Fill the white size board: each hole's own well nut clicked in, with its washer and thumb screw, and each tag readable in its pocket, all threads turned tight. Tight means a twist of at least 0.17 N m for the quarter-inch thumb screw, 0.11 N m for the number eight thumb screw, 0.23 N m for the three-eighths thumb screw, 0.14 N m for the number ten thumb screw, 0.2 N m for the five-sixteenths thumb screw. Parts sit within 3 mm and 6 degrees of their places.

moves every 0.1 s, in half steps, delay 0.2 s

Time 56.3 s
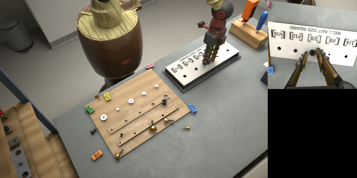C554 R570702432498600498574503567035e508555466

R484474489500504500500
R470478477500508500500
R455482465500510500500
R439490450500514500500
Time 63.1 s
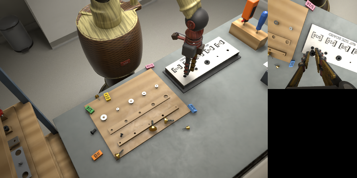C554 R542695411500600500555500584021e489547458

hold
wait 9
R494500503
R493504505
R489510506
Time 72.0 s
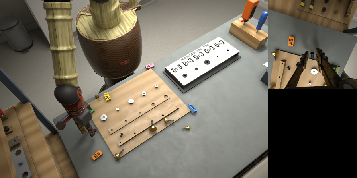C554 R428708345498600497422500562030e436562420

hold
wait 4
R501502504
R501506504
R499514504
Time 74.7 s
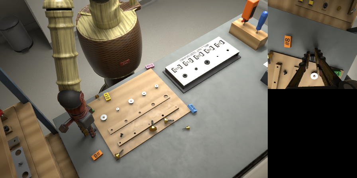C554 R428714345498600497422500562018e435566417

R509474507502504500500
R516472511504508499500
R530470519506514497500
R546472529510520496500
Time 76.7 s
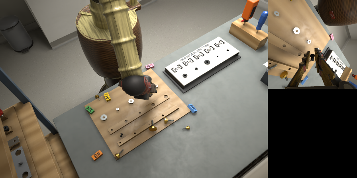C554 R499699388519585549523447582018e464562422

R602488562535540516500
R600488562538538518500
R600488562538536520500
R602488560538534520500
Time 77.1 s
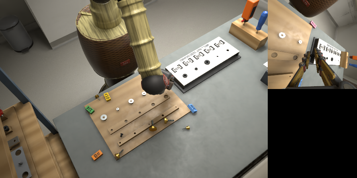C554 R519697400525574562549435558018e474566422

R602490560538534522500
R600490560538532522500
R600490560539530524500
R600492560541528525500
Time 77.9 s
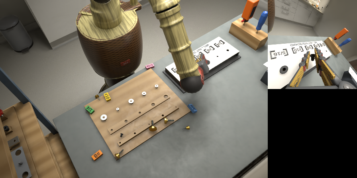C554 R560694425533547582584446497018e496579422

R599494558542520529500
R597494558542518529500
R590498553539516528500
R581502549535512526500
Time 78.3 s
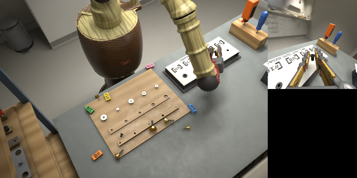C554 R580693437536530588591470473018e509589425

R566506539528510522500
R550510532523508516500
R530512519516506509500
R518514511509504505500
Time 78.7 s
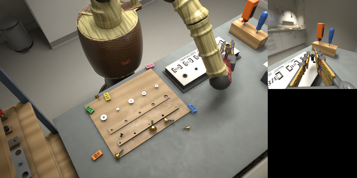C554 R596694446538518591593494463018e519599428

R507510505504504501500
R500508502
hold
hold
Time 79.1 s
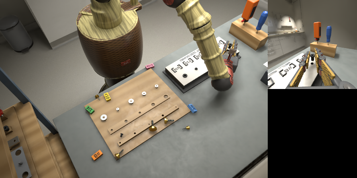C554 R600697448539513591592500460018e523605429

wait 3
R496496501
R494496501
hold
hold
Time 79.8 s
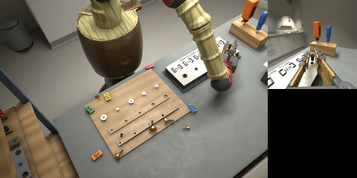C554 R600698448540513591592500460018e522606429

R496496501
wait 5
R496502503
R496508503
R497514505
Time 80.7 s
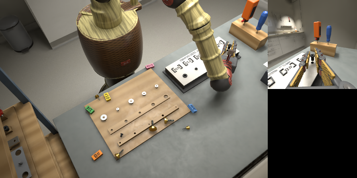C554 R599698448540513591592500460018e522606429

R496514503
R496510503
R496504501
R498500502
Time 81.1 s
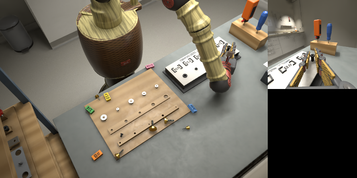C554 R599701448540513591592500460018e523608428

hold
hold
R496500501
R496502501
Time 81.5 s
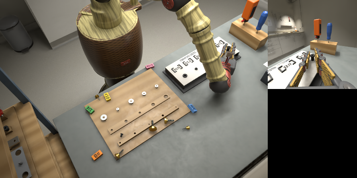C554 R599702449540513591592500460018e523609428

R496504501
hold
R498502500
hold
R496500501498500500500
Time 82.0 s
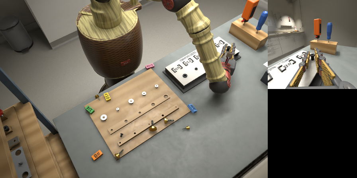C554 R599702449540513591592500460018e523610428

hold
hold
R496496501500500500508
hold
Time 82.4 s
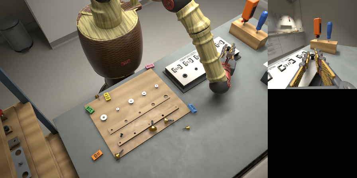C554 R599703449540513591592500460018e523610428

hold
hold
hold
hold
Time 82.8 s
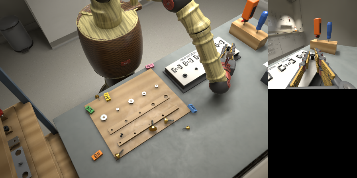C554 R599703449540513591592500460018e523610428

hold
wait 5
R498492500
R498486500
R498480500
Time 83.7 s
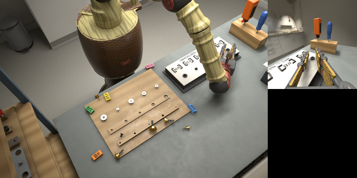C554 R599703449540513591592500460026e523610428

R496474501
R489472498498498500500
R482474491494498499500
R468478479490496500500
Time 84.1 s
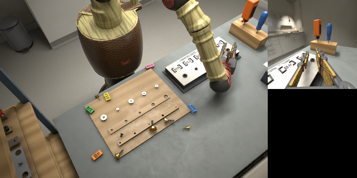C554 R599700448540513591592500460026e523607429

R454482467486494500500
R436488456482490501500
R424494446478488500500
R412496438473486498500
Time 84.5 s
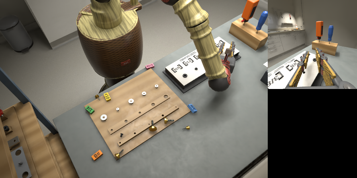C554 R594696445538519591593498462026e519601427

R405498433469484499500
R401496430467482500500
R401496432467482500500
R403496431469482499500
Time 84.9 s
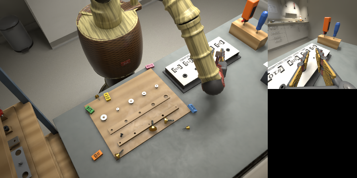C554 R578696432530535589595491471026e510593423

R403496429469480499500
R402498427469480499500
R400500428469480499500
R401500430469480499500
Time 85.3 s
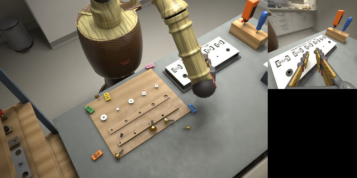C554 R558696418521552582598485484026e500584420

R401500430469480497500
R403502429467478498500
R402502427467478498500
R403504429469478497500
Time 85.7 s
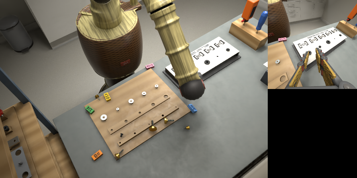C554 R539697403513568572598481500026e490577419

R403506429469478497500
R402506427469478499500
R402504427469478499500
R402506427469478497500
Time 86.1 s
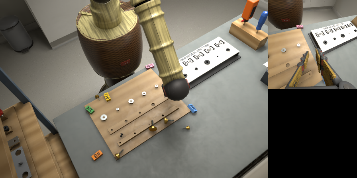C554 R520698388506581558596480518026e481571419

R403506429469476497500
R402504427469476497500
R402504427471478497500
R402506427471478497500
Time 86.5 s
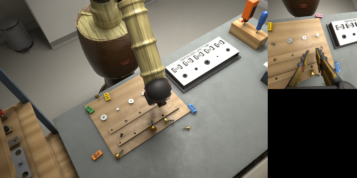C554 R501700373501591541592483536026e472567420

R405506429469476497500
R407506429469476497500
R412506434471478497500
R421508443475482498500
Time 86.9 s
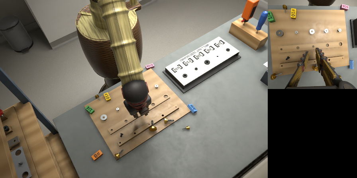C554 R482701358499598522585489552026e463564420

R435508450480484499500
R453510463484488499500
R467510475488492500500
R482510489492496499500
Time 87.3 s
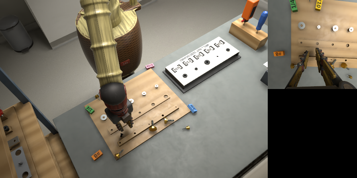C554 R466703346500600506577497564026e455563419

R493506497496498501500
R500502502
hold
hold
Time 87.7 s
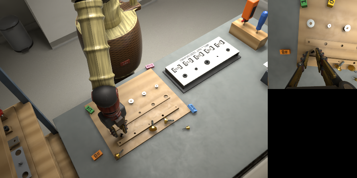C554 R461706342500600500574500567026e452564418

hold
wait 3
R503498504
hold
R503498504
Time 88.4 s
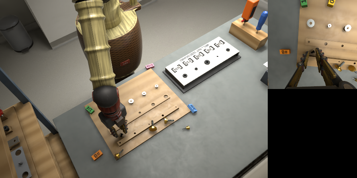C554 R461706342500600500574500567026e452564418

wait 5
R500500502
R502504502
R502512502
R502516502
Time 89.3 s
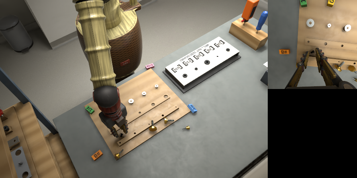C554 R462706342500600500574500567026e452565418

R500518502498500500500
R500516502
R501512504
R501508504
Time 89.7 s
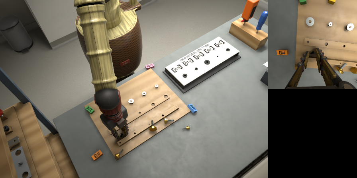C554 R462710342500600500574500567026e453567417

hold
hold
R500496502500500500474
hold
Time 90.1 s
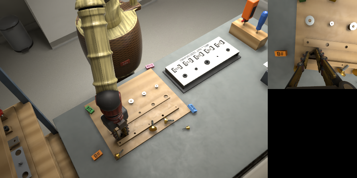C554 R462713342500600499574501567026e453568416

hold
hold
hold
hold
hold
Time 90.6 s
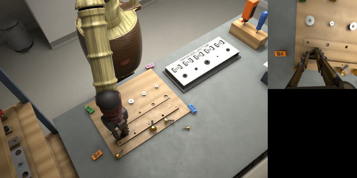C554 R462713342500600500574500567022e453568416

hold
hold
hold
hold
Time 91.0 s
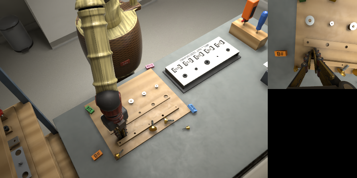C554 R462713342500600500574500567007e453568416

hold
R500496502500500500522
hold
hold
hold
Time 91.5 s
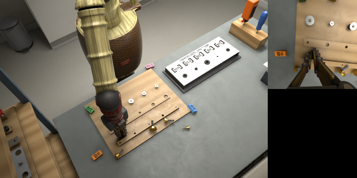C554 R462713342500600500574500567005e453568416

hold
hold
hold
hold
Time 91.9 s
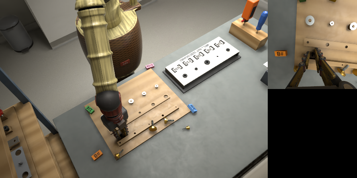C554 R462713342500600500574500567024e453568416

R501494504
R501490504
R500484502
R500480502
R500478502
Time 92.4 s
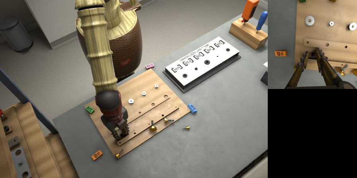C554 R462712342500600500574500567028e453568416

R501476504
R501478504
R500482502
R500488502
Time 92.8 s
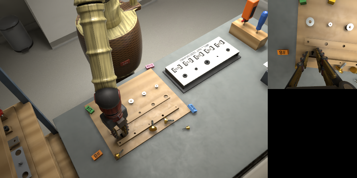C554 R462708342500600500574500567028e453566417

hold
hold
hold
hold
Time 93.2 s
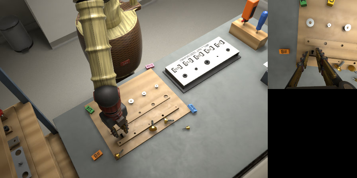C554 R462706342500600500574500567028e453564418

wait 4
R501500504500502500495
R501506504500504500500
R499512504500506500500
R499514504
R499516506498504500500
R501516506498506500500
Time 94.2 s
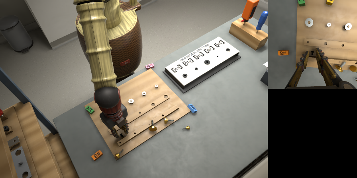C554 R462709342500600500576500565028e453565418

R501514504
R500508502
hold
hold
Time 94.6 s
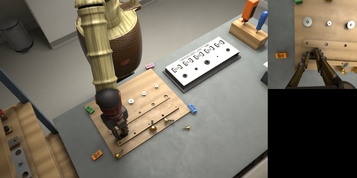C554 R462712342500600499578501563023e453567416

R501496504500500500477
hold
hold
R500498502
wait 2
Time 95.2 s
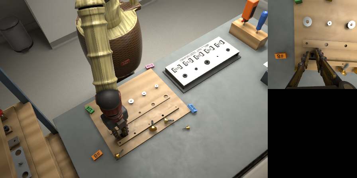C554 R462712343500600499578501563022e453567416

hold
hold
hold
hold
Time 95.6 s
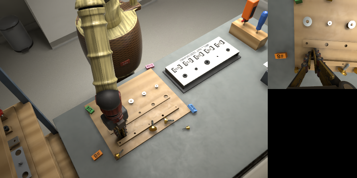C554 R462713343500600499578501563006e453568416

hold
hold
R500496502500500500517
hold
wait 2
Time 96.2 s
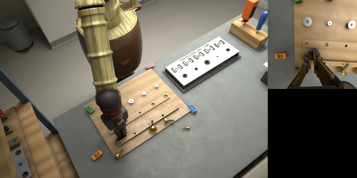C554 R462713343500600499578501563005e453568416

hold
hold
R501494504
R501490504
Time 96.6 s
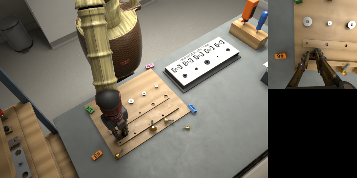C554 R462713343500600499578500563023e453568416

R500484502
R500480502
R500476502
R500476502
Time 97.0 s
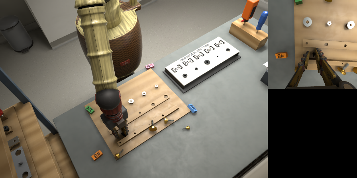C554 R462711343500600499578500563023e453567417

R500478502
R501482504
R501488504
R500492502
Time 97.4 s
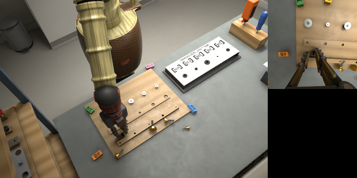C554 R462708343500600499578501563023e453565418

hold
hold
hold
hold
hold
